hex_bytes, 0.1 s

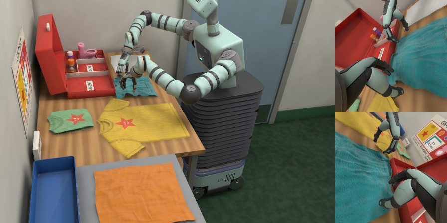R -191 838 1652, 0 100 0, -46 0 -89, 45, tips 13 10 105, 17 68 106, 4 69 105. L -143 838 1488, 0 100 0, 86 0 -51, 46, tips 13 -10 105, 18 -68 106, 3 -69 105. Base. Camera 1671, 4 55 84, 100 -7 0

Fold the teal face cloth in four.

8207DC8007FC80D8EC6EC80080080080080080080080080081E82080580981070F6BC800800800800800800800800800800800800
